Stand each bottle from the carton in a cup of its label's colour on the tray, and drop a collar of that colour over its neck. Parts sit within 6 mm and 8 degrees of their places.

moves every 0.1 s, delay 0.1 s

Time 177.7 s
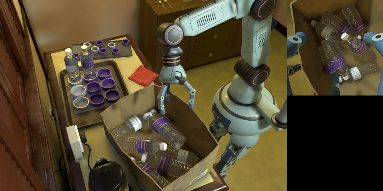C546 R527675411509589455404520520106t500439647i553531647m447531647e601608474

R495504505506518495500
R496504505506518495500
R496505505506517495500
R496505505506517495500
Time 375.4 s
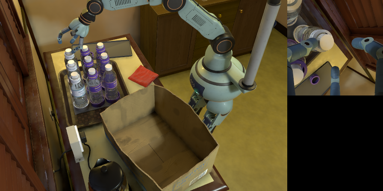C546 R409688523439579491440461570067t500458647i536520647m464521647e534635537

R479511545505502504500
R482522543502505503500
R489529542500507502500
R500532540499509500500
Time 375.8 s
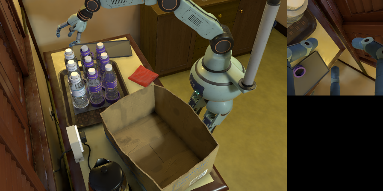C546 R402694543435576498444455570067t500458647i536520647m464521647e530639543

R508534538497511497500
R515535536495512495500
R519535534495512494500
R522534532495512494500
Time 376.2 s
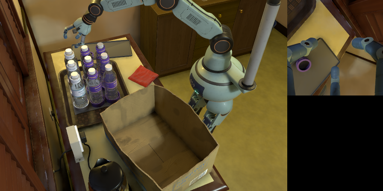C546 R405707558439579503453460579067t500458647i536520647m464521647e529640549

R523536529494513494500
R521535523494512495500
R516532516495510495500
R509519509497506497500
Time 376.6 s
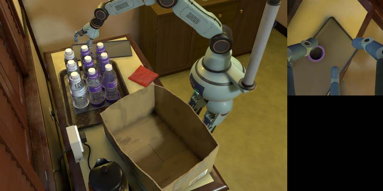C546 R414723570446584507466471589067t500458647i536520647m464521647e529640554

hold
hold
hold
hold
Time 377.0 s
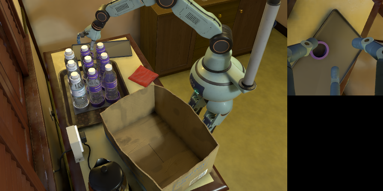C546 R417728573449586507470474592067t500458647i536520647m464521647e529641555

hold
R499510500
R499519499
R499522499
R499520500
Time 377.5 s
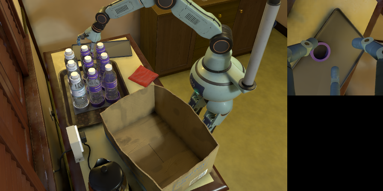C546 R417731572449586507470474592067t500458647i536520647m464521647e528642555

R500518500
R500515500
R501509500
R500503500
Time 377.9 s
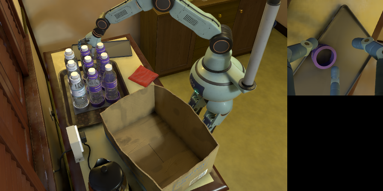C546 R416740572449586507470474592067t500458647i536520647m464521647e525646555

hold
hold
Rt500507500i494497500m505497500
Rt500502499i498499499m502499499
Rt500504499i496498499m504498499
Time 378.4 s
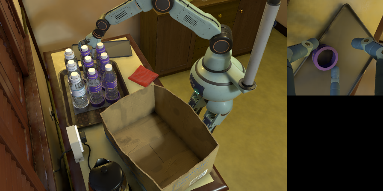C546 R416740572449586507470474592066t500459647i535520647m464521647e525646555

Rt500506500i495498500m504497500
Rt500505500i496498500
Rt500504500m503498500
Ri496498500m501500500
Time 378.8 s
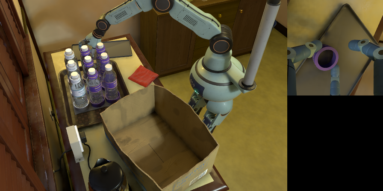C546 R416740572449586507470474592054t500466647i530518646m469518646e525646555

Rt500503499i498498499m503498499
hold
Ri499499499
Ri499500500
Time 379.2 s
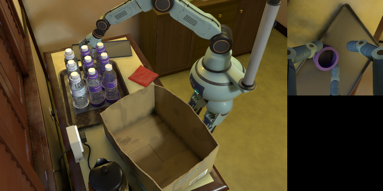C546 R416740572449586507470474592049t500467646i527515645m470518646e525646555

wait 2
R501484499
R501467497500499499500
R502456492501497499500
R503453486501496499500
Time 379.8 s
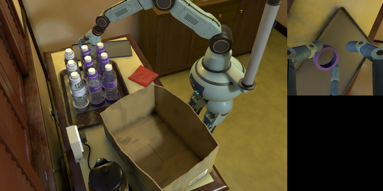C546 R416736572449586507470474592049t500467646i526515646m470518646e527643555

R505451479500495499500
R506451474500494499500
R508454470501494499500
R509456468500494500500
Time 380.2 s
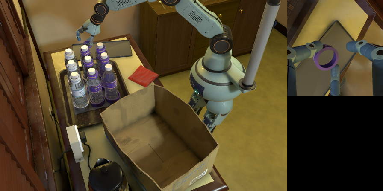C546 R418712563449586504462474589049t500467646i526515646m470517646e534634551

R511457467500494500500
R513459467500494500500
R514461465500493500500
R516463463500493501500
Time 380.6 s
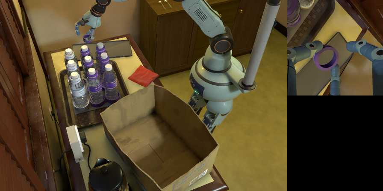C546 R423693549449586500454473585049t500467646i526515646m470517646e542626546

R519468461500493501500
R523473458499492501500
R526481457499492500500
R528487456500492500500
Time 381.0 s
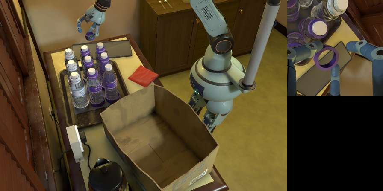C546 R430680534448585495447472580049t500467646i526515646m470517646e552619541

R529493456500492499500
R531498456499492499500
R533503456499491499500
R532507459499491499500
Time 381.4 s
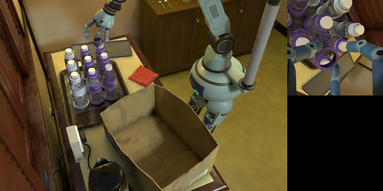C546 R445675511449585488437472572049t500467646i526515646m471517646e562613537

R529512464499492499500
R523515470499493499500
R513510482499495499500t500502500m502497500
hold
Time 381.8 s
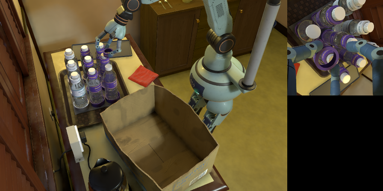C546 R458680495451585481428473564049t500467646i526515646m471517646e570611535

R500500500
hold
R500501498
R498504489
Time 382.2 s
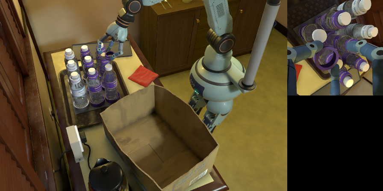C546 R459680494452586480427474563048t500467646i526515646m471517647e570610534

R495507480
R494513478
R496518483
R498522490
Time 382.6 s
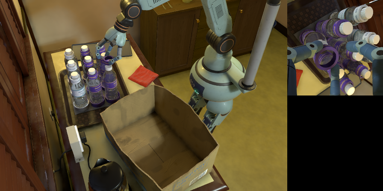C546 R457684487452586480427474563048t500467646i526515646m471517647e567612532

R500522497
R500520500
R500516501
R500509501
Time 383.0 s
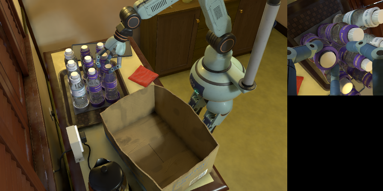C546 R457693484452586480427474563048t500467646i526515646m471517647e564614530

hold
R500501500
hold
hold
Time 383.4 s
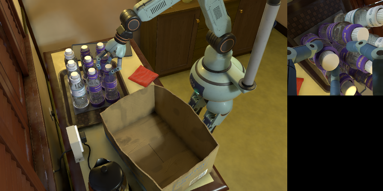C546 R457695484452586480427474563048t500467646i526515646m471517647e563614530

Rt500501500m500499500
Rt500499500i501501500m499500500
Rt500497500i503502500m497501500
Rt500494500i505503500m495502500
Rt500491500i508504501m493504500
Rt500494500m495502500
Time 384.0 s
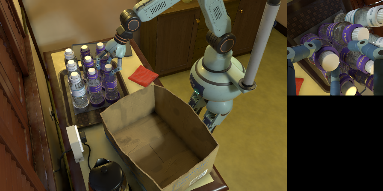C546 R457695484452586480427474563056t500463647i529517646m467519647e563614530

Ri505503501m498501500
hold
hold
R508486503
R517473507500501501500
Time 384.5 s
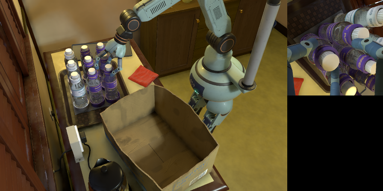C546 R457695484452586480427474563066t500459647i535521647m464521647e563614530

R529471512
R538478515500500500500
R538482516
R535484515
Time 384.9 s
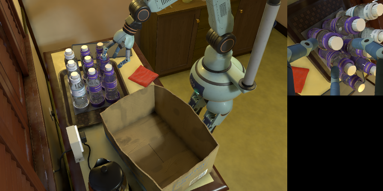C546 R468685489451585480428473564066t500459647i535521647m464521647e576608535

R529487512501500498500
R523489509
R512494505500500499500
hold
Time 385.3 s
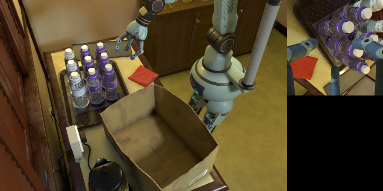C546 R480679494452585480427474563066t500459647i535521647m464521647e590605540

hold
hold
hold
hold
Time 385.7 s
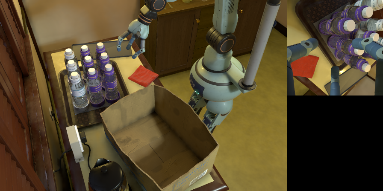C546 R482678495452586480427474563066t500459647i535521647m464521647e591605541

hold
hold
hold
hold
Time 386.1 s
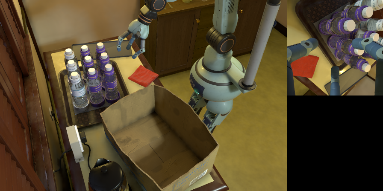C546 R482678495452586480427474563066t500459647i535521647m464521647e591605541

hold
hold
hold
hold
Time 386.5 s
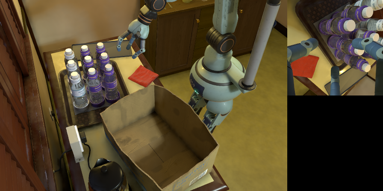C546 R482678495452586480427474563066t500459647i535521647m464521647e591605541

done
